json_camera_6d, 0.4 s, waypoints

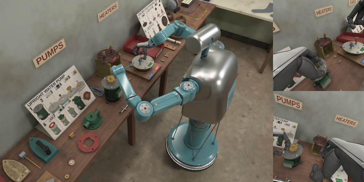R 12 -229 1570, -30 82 49, -68 -54 49, 28, tips 16 17 107, 16 77 107, 6 43 75. L -108 -103 1548, 30 41 86, 68 55 -49, 17, tips 15 -31 124, 24 -63 125, 6 -63 125. Base. Camera 1347, 0 -67 -74
{"right": {"position": [0.012, -0.229, 1.570], "rotation": [-0.670, 0.190, -0.717, -0.680, -0.544, 0.491], "gripper": 0.028, "thumb": [0.016, 0.017, 0.107], "index": [0.016, 0.077, 0.107], "middle": [0.006, 0.043, 0.075]}, "left": {"position": [-0.108, -0.103, 1.548], "rotation": [0.672, -0.731, 0.114, 0.677, 0.546, -0.493], "gripper": 0.017, "thumb": [0.015, -0.031, 0.124], "index": [0.024, -0.063, 0.125], "middle": [0.006, -0.063, 0.125]}, "base": [0.000, 0.000, 0.000]}

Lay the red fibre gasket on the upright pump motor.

{"right": {"position": [0.012, -0.230, 1.570], "rotation": [-0.670, 0.191, -0.717, -0.680, -0.544, 0.491], "gripper": 0.028, "thumb": [0.016, 0.017, 0.106], "index": [0.016, 0.077, 0.107], "middle": [0.007, 0.043, 0.074]}, "left": {"position": [-0.108, -0.103, 1.548], "rotation": [0.672, -0.731, 0.114, 0.677, 0.546, -0.493], "gripper": 0.057, "thumb": [0.015, 0.006, 0.124], "index": [0.019, -0.101, 0.125], "middle": [0.006, -0.044, 0.086]}, "base": [0.000, 0.000, 0.000]}
